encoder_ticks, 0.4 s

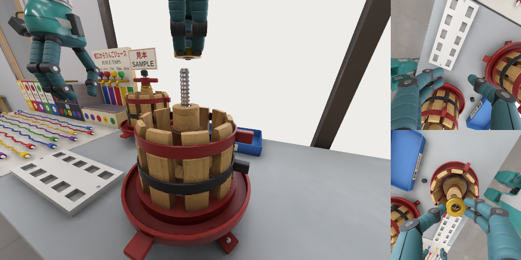R joints 123 13 -73 70 111 -94 -129, 370 161 290, 0 -1 -100, -83 -55 1, 31, tips 0 -26 145, 12 23 146, -12 23 146. L joints 78 112 -65 122 -71 84 57, 322 415 218, 0 -1 -100, 90 44 0, 45, tips 0 31 145, 12 -30 147, -12 -31 147. Torso joints 479. Base. Head 30 23. Camera 189 46 249, 80 45 -38, 49 -87 0
3445,2196,1214,2849,3309,975,582,31,0,-26,145,12,23,146,-12,23,146,2939,3319,1313,3441,1239,3008,2693,45,0,31,145,12,-30,147,-12,-31,147,479,0,0,2048,2384,2304

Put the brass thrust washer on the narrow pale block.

3449,2184,1212,2830,3306,981,570,17,0,-17,143,12,16,145,-12,16,145,2940,3320,1314,3441,1240,3008,2692,45,0,32,145,12,-31,147,-12,-31,147,478,0,0,2048,2385,2304
